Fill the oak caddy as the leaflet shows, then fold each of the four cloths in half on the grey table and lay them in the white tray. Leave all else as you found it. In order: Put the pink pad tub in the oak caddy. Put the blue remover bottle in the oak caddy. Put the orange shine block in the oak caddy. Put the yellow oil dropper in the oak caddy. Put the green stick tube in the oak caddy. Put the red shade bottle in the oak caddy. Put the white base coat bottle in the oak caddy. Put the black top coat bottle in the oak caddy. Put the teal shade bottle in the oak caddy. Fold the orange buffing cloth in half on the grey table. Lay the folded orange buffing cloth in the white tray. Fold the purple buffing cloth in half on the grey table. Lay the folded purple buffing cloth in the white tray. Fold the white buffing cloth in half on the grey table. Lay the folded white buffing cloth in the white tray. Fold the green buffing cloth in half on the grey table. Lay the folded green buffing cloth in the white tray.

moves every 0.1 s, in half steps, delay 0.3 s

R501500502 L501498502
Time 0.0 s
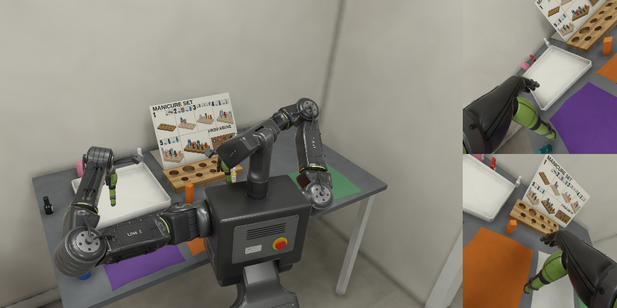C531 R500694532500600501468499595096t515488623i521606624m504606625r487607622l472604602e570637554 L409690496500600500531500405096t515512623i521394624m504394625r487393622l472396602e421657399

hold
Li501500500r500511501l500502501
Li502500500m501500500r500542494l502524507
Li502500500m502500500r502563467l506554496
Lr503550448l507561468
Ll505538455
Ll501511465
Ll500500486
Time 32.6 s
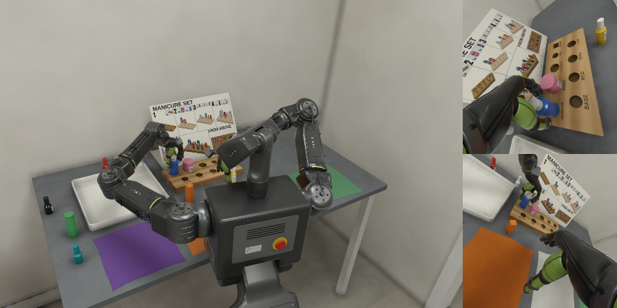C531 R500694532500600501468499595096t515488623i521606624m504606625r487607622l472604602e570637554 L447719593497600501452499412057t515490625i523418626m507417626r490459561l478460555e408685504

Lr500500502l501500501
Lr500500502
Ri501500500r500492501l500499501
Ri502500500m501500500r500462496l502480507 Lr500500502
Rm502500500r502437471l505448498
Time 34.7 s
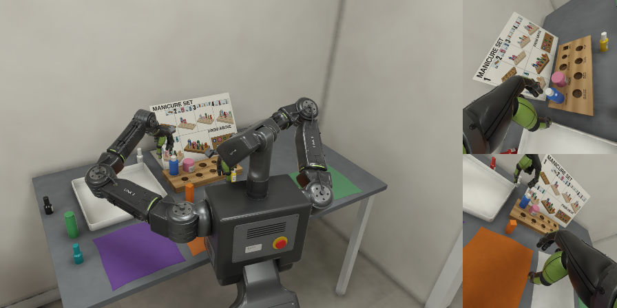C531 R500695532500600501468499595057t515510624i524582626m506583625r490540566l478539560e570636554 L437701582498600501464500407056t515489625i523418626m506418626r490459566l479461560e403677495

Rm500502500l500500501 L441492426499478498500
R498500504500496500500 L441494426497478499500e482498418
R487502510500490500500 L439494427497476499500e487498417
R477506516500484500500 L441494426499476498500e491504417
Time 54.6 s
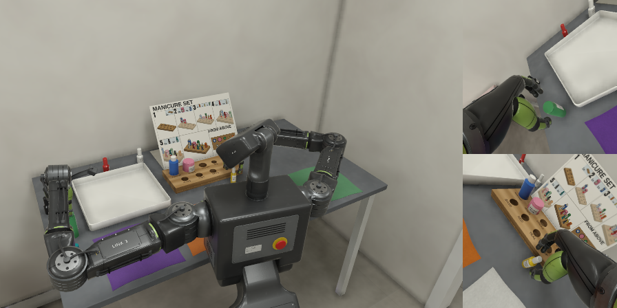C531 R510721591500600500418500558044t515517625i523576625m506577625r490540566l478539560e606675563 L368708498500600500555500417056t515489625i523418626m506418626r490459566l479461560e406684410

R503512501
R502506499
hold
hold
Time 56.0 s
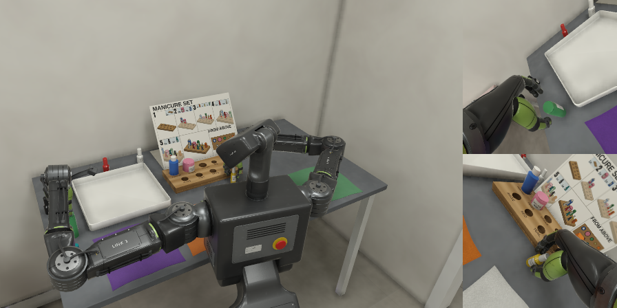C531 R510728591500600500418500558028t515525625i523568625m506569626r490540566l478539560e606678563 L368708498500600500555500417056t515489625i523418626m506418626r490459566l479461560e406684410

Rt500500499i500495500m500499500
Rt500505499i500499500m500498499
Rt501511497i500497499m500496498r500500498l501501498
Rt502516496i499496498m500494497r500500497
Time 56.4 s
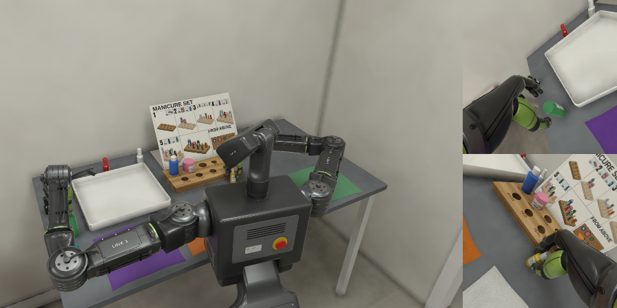C531 R510728591500600500418500558019t515529625i524563626m506563626r490540566l478539560e606678563 L368708498500600500555500417056t515489625i523418626m506418626r490459566l479461560e406684410

Rt501512497m500495498r500500497l501500497
Rr500500497l501500497
Rt501510497r500500497
Rr500500497l500500498
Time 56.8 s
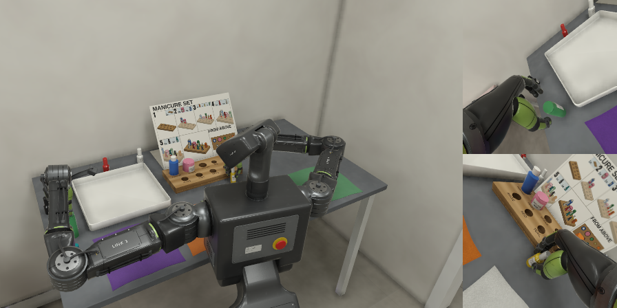C531 R510728591500600500418500558017t515530624i524562626m506563626r490540565l479540558e606678563 L368708498500600500555500417056t515489625i523418626m506418626r490459566l479461560e406684410

Rr500500497l500500498
hold
R503490501r500501497l500501498
R501474502
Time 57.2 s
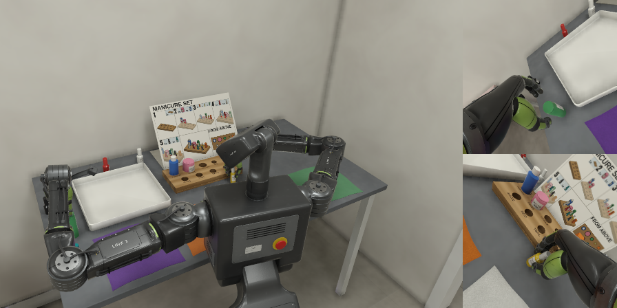C531 R510728591500600500418500558017t515531624i524562625m506563625r490540561l479540555e606678563 L368708498500600500555500417056t515489625i523418626m506418626r490459566l479461560e406684410

R501454502
R499438503r499501499l500501499
R492438514500498500500
R479452531501494502500e470476508
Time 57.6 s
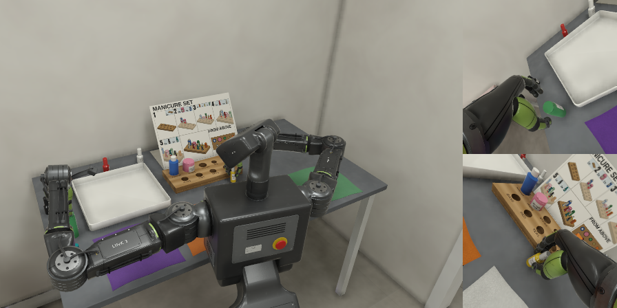C531 R510726591500600500418500558017t515530624i524562625m506563625r490541558l479540552e606677563 L368708498500600500555500417056t515489625i523418626m506418626r490459566l479461560e406684410

R467472547501490502500r500501499l500501499
R460486555501488502500
R460498558502486503500t501512496i499494498m500493497r500502499
R460498558502486503500t501514496
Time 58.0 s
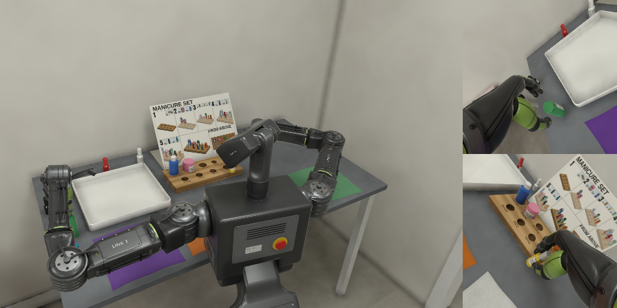C531 R508715593500600500418500557017t515530624i524562625m506563625r490541557l478541552e603672564 L368708498500600500555500417056t515489625i523418626m506418626r490459566l479461560e406684410

R460500558502488503500i499493498m499492497
R459500556503488505500m499493497
R463508552502490503500
R470514545502492503500
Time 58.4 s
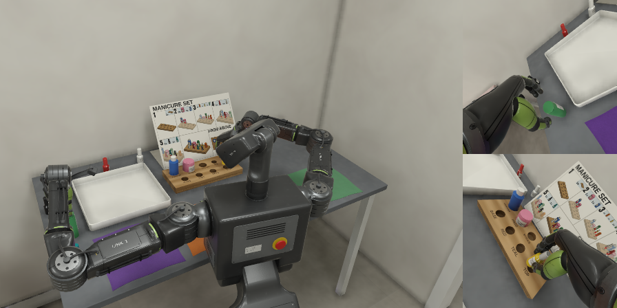C531 R498713606498600501412498548017t515531624i524562625m507563625r490543556l478542551e591674567 L368708498500600500555500417056t515489625i523418626m506418626r490459566l479461560e406684410

R480522533
R488522519503498501500e473504502
R495514507e485500502
R499502503
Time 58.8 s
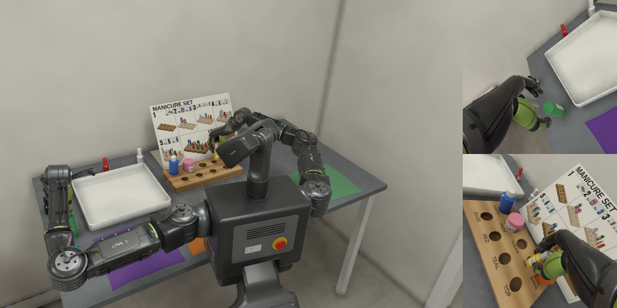C531 R490714618496600501409496540017t515531624i524562625m506563625r490543556l478542551e578678569 L368708498500600500555500417056t515489625i523418626m506418626r490459566l479461560e406684410

hold
hold
R503498498
hold
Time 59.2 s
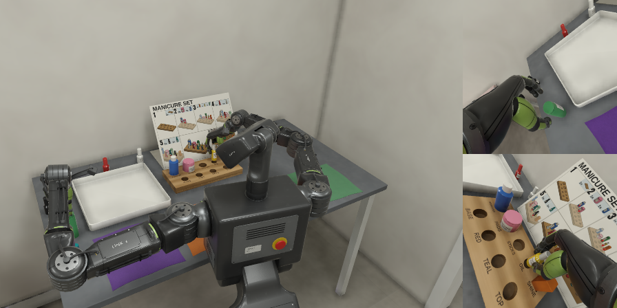C531 R487718621496600502408495540017t515531624i524562625m506563625r490543556l478542551e575679569 L368708498500600500555500417056t515489625i523418626m506418626r490459566l479461560e406684410

hold
R502500499498500501500
R502502499
R503504498499500503500
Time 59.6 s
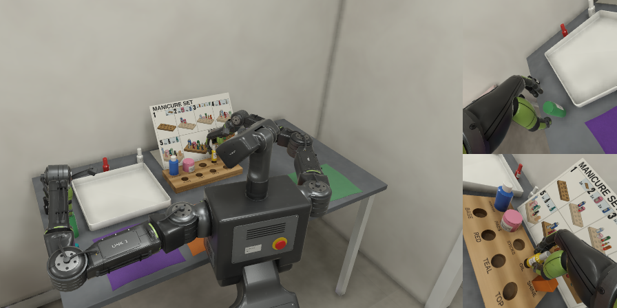C531 R488718621496600502408495540017t515531624i524562625m506563625r490543556l478542551e575679569 L368708498500600500555500417056t515489625i523418626m506418626r490459566l479461560e406684410

R503502498
R504502500
R503502498499500503500
R503502498
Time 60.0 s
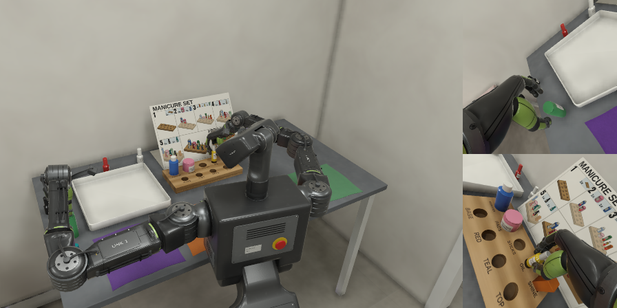C531 R488719620495600501408495540017t515531624i524562625m506563625r490543556l478542551e575680569 L368708498500600500555500417056t515489625i523418626m506418626r490459566l479461560e406684410

hold
hold
R503498501
R503500501
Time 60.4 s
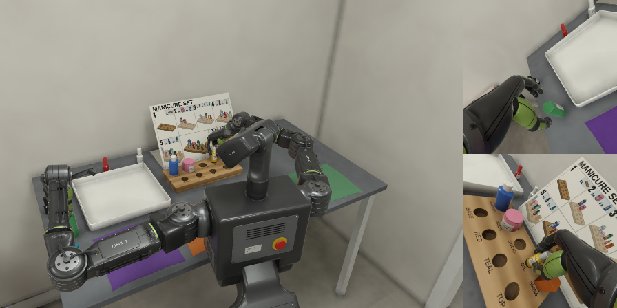C531 R488720620493600501408494540017t515531624i524562625m506563625r490543556l478542551e576680569 L368708498500600500555500417056t515489625i523418626m506418626r490459566l479461560e406684410

R502502499
R502502499
R502502499
R502504499
R502506499
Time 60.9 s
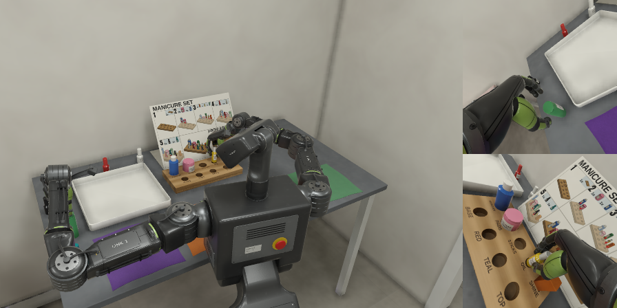C531 R488720621493600501408494540017t515531624i524562625m506563625r490543556l478542551e576681570 L368708498500600500555500417056t515489625i523418626m506418626r490459566l479461560e406684410

R502506499
hold
hold
hold
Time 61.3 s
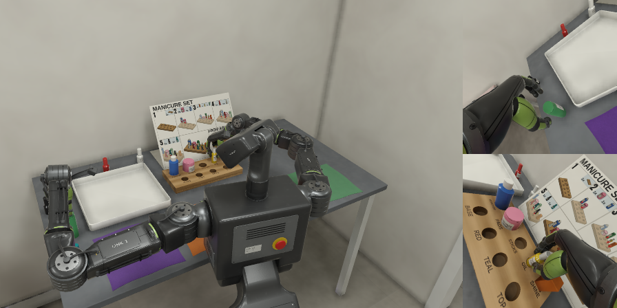C531 R488722621493600501408494540017t515531624i524562625m506563625r490543556l478542551e576682570 L368708498500600500555500417056t515489625i523418626m506418626r490459566l479461560e406684410

R502502499
R503508498
R503510498
R502510499
R502508499
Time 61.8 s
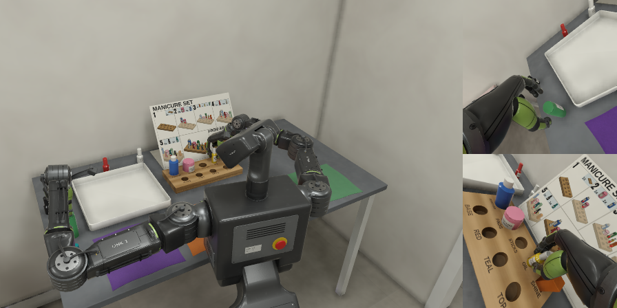C531 R488723621493600501408494540017t515531624i524562625m506563625r490543556l478542551e576682570 L368708498500600500555500417056t515489625i523418626m506418626r490459566l479461560e406684410

R502506499
R502504499
hold
hold
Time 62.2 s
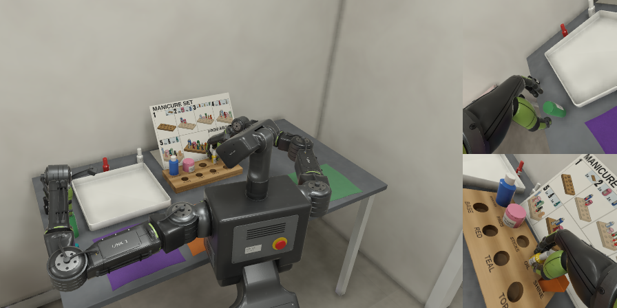C531 R488725621493600501408494540017t515531624i524562625m506563625r490543556l478542551e576683570 L368708498500600500555500417056t515489625i523418626m506418626r490459566l479461560e406684410

R504498500
hold
hold
R502498499t501511497i499494498m500495498
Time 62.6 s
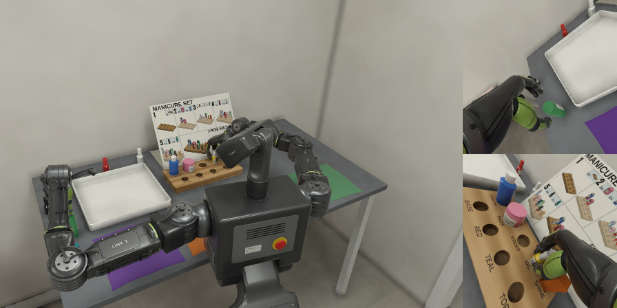C531 R488726621493600501408494540017t515531624i524562625m506563625r490543556l478542551e576684570 L368708498500600500555500417056t515489625i523418626m506418626r490459566l479461560e406684410

Rt500504499i500498499m500498499
Rt500499500i500501500m500501500
Rt500497500i500503500m500503500
Rt500495500i500505500m500505500
Rt500490500i500511500m500510500r500498503l500498503
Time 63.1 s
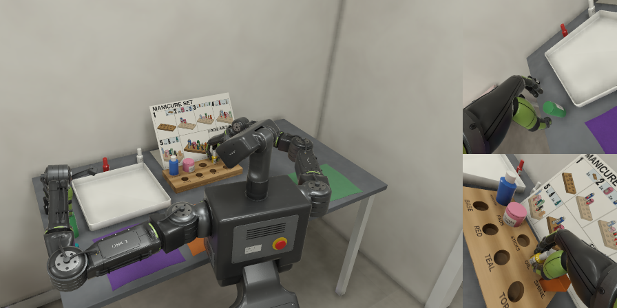C531 R488726621493600501408494540017t515530624i524562625m506563625r490543556l478542551e576684570 L368708498500600500555500417056t515489625i523418626m506418626r490459566l479461560e406684410

Rt500493500i500509500m500508500r500499503l501497505
Ri500505500m500504500r500498506l500499503
Rr500499504l501499505
hold
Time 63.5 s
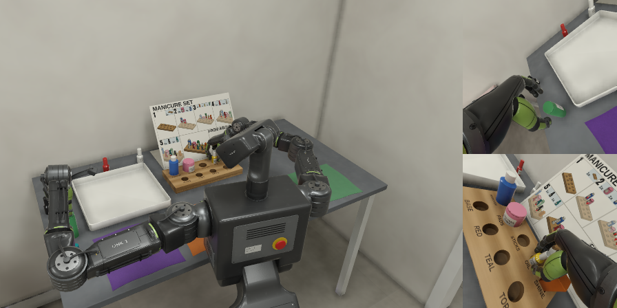C531 R488726621493600501408494540029t515524624i524568625m506569625r490543557l478542551e576684570 L368708498500600500555500417056t515489625i523418626m506418626r490459566l479461560e406684410

Rr500500502l501499504
Rr500500502
Rr500500502
Rr500500502
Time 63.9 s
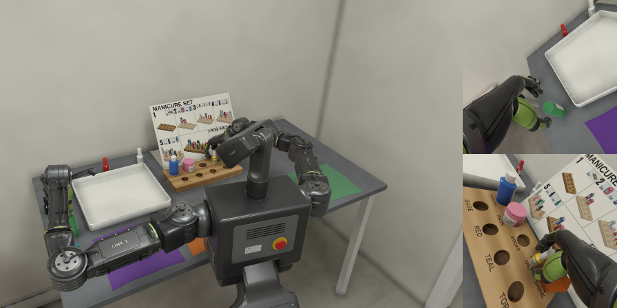C531 R488726621493600501408494540038t515520624i524573625m506573625r490541562l479539557e576684570 L368708498500600500555500417056t515489625i523418626m506418626r490459566l479461560e406684410

hold
R502494499
R502476499
R502454499
R503428498
R510416494e502452499
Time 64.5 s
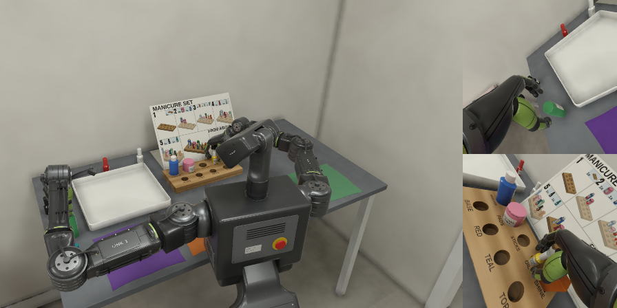C531 R488726621494600501408494540038t515520624i524573625m506573625r490541565l479539559e576684570 L368708498500600500555500417056t515489625i523418626m506418626r490459566l479461560e406684410

R534422483501502497500 Le500500500
R556440470500504496500
R574460460497504495500
R579466457497504495500
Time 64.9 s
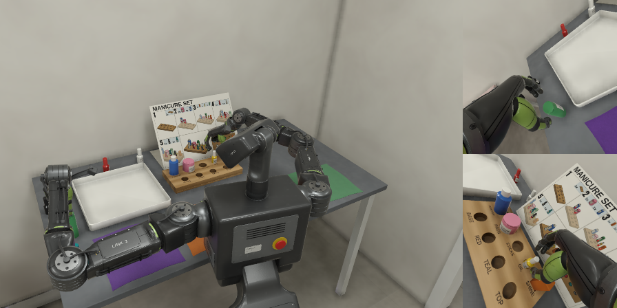C531 R488713620493600501408494540038t515520624i524573625m506573625r490541565l479539559e577677569 L368708498500600500555500417056t515489625i523418626m506418626r490459566l479461560e406683410

R581474456499504494500
R580476454499504494500e577484477
R580480451e578486471
R581484449
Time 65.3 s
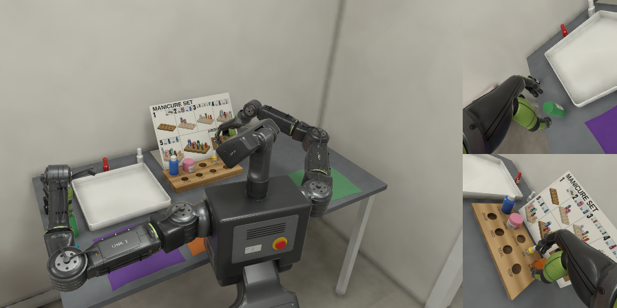C531 R503703612497600501410497543038t515520624i524573625m506573625r490541565l479539559e591672567 L368708498500600500555500417056t515489625i523418626m506418626r490459566l479461560e406684410

R581488449497500499500
R579488450
R581490449
R579488450
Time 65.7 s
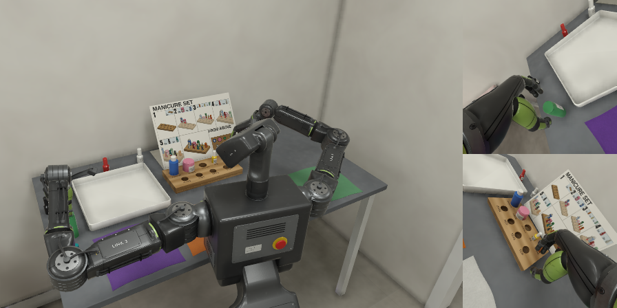C531 R520699602500600501410499544038t515520624i524573625m506573625r490541565l479539559e609669561 L368708498500600500555500417056t515489625i523418626m506418626r490459566l479461560e406684410

R580488451
R579490452
R573492455
R563492461
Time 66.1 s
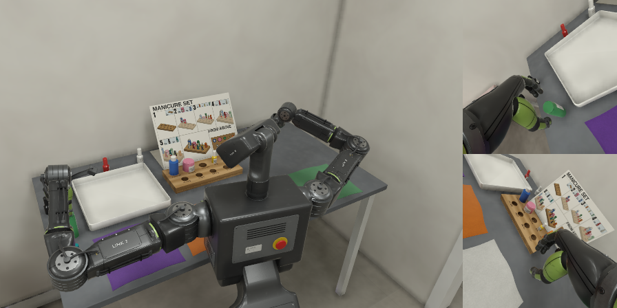C531 R537697591500600500410500545038t515520624i524573625m506573625r490541565l479539559e625672551 L368708498500600500555500417056t515489625i523418626m506418626r490459566l479461560e406684410

R546494471
R531496482
R516496491
R506498499
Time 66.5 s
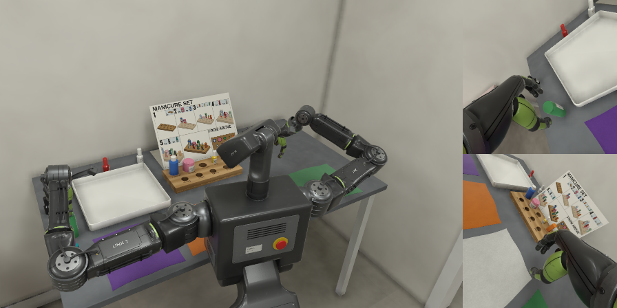C531 R552695581500600500410499544038t515520624i524573625m506573625r490541565l479539559e637675539 L368708498500600500555500417056t515489625i523418626m506418626r490459566l479461560e406684410

hold
hold
hold
hold
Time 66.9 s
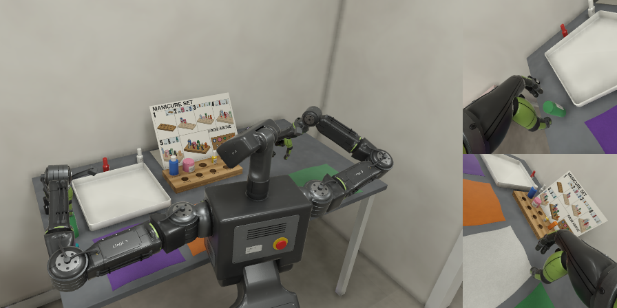C531 R557694579500600500410500544038t515520624i524573625m506573625r490541565l479539559e640676536 L368708498500600500555500417056t515489625i523418626m506418626r490459566l479461560e406684410

R500502504
hold
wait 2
L501514502
L502528503
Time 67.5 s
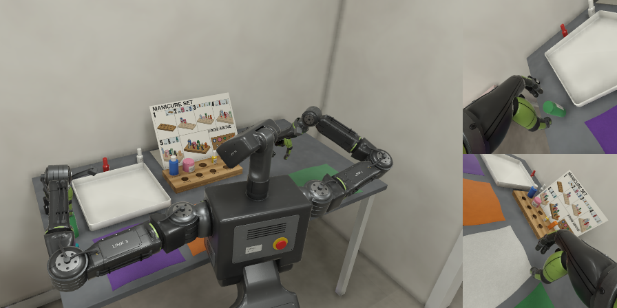C531 R556695579500600500410500544038t515520624i524573625m506573625r490541565l479539559e640676536 L368708498500600500555500417056t515489625i523418626m506418626r490459566l479461560e406684410

L501534502498500501500
L501534502
L501534502
L501532502
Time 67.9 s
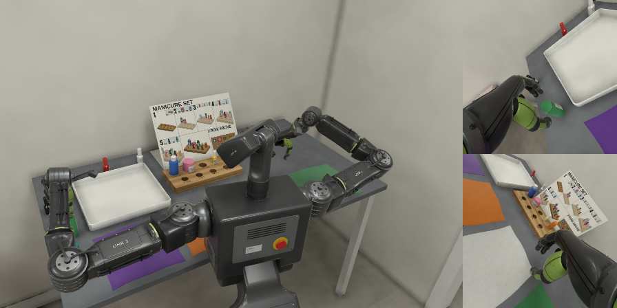C531 R556695579500600500410500544038t515520624i524573625m506573625r490541565l479539559e640676536 L368711498500600500555500417056t515489625i523418626m506418626r490459566l479461560e407684409

L500520500
hold
hold
hold
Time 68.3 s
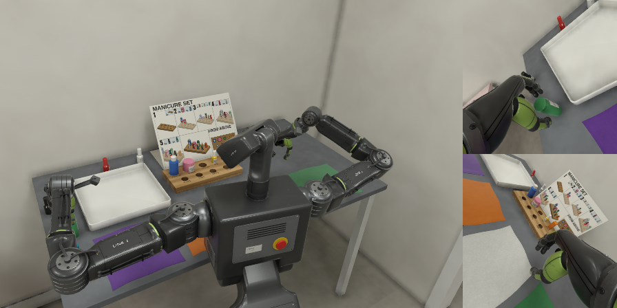C531 R556695579500600500410500544038t515520624i524573625m506573625r490541565l479539559e640676536 L368718498500600499555500417056t515489625i523418626m506418626r490459566l479461560e408683408

Lt500495500i500505500m500506500
hold
Li500505500m500506500
Lt500496500i500505500m500506500
Lt500496500i500505500m500506500
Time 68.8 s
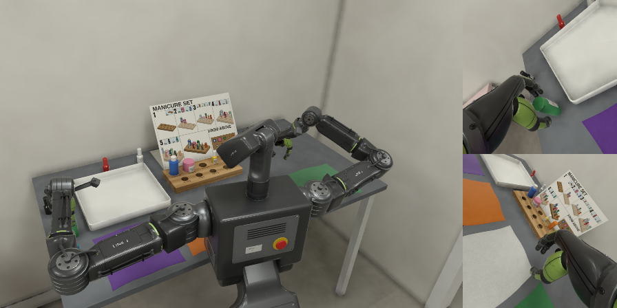C531 R556695579500600500410500544038t515520624i524573625m506573625r490541565l479539559e640676536 L368719498500600500555500417051t515487625i523420626m506421626r490459566l479461560e408683408

Lt500496500i500506500m500506500
Lt500495500i500506500m500506500
Lt500495500i500506500m500506500
Lt500495500i500506500m500506500
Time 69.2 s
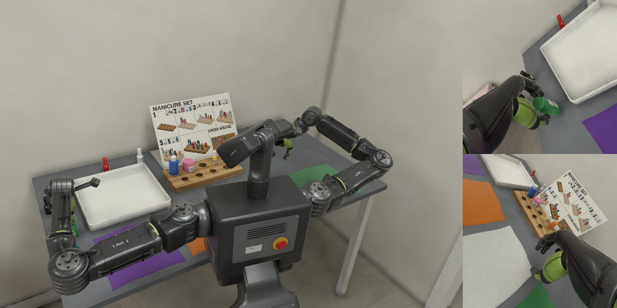C531 R556695579500600500410500544038t515520624i524573625m506573625r490541565l479539559e640676536 L368719498500600500555500417039t515482625i523427626m506429626r490459566l479461560e408683408

Lt500499500i500506500m500501499
Lt500497499i500501499m500503498
Lt500491498i500502499m500505498r500500499l500500499
Lt501485497i500504499m500507498r500500497l500500497
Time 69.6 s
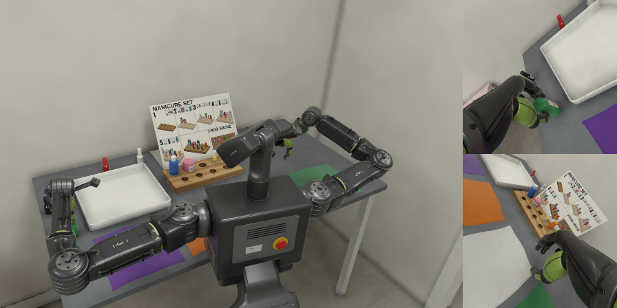C531 R556695579500600500410500544038t515520624i524573625m506573625r490541565l479539559e640676536 L368719498500600500555500417030t515479625i523433626m506434627r490459566l479461560e408683408

Lt501485497i499506499m500507498l501500497
Lm500508497r500500497
Li499507498r499500497l501499497
Lt500486497
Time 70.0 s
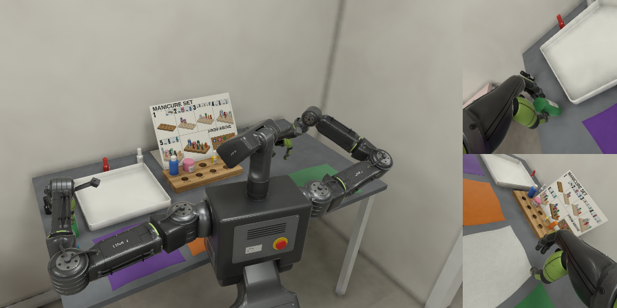C531 R556695579500600500410500544038t515520624i524573625m506573625r490541565l479539559e640676536 L368719498500600500555500417029t516478624i524433625m506434626r490459565l479461558e408683408

Lt500485497r500500497l500500498
Lm500508497r500499497l500500498
L503486501l500500498
L503464501t501484496m500509497r500499497l500499498
L504440502500502500500e491506512
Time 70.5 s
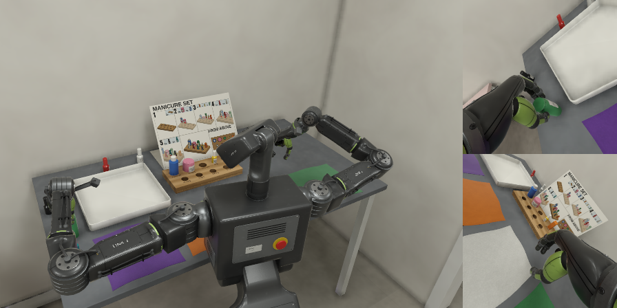C531 R556695579500600500410500544038t515520624i524573625m506573625r490541565l479539559e640676536 L368719498500600500555500417028t515477625i524434625m506434626r490460561l479460554e408683408

L506420506
L523422519500506500500i499507498r500499499l500499499
L546446540500512500500
L564472555500518500500
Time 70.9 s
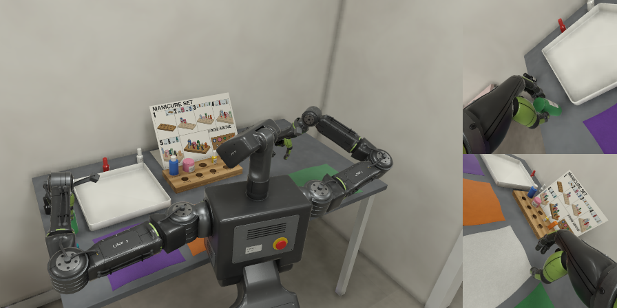C531 R556695579500600500410500544038t515520624i524573625m506573625r490541565l479539559e640676536 L369712498500600500555500416028t515477624i524434625m507434626r490459557l479460552e407684409

L573488562500520500500
L575496563500520500500
L574498561500520500500
L573498562500520500500
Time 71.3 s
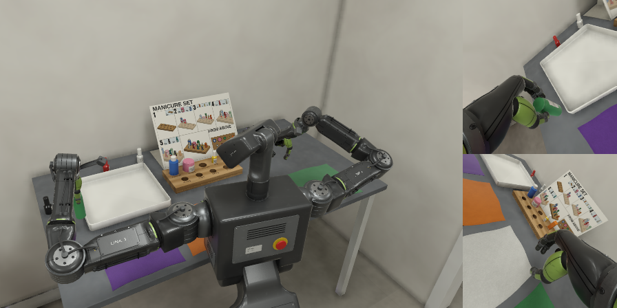C531 R556695579500600500410500544038t515520624i524573625m506573625r490541565l479539559e640676536 L377701505500600500548500412028t515477624i524434625m507434626r490458557l478459551e402683416

L574498564500520500500
L575498563500520500500
L574496561500520500500t502484496r499499499l500499500
L574496561500520500500
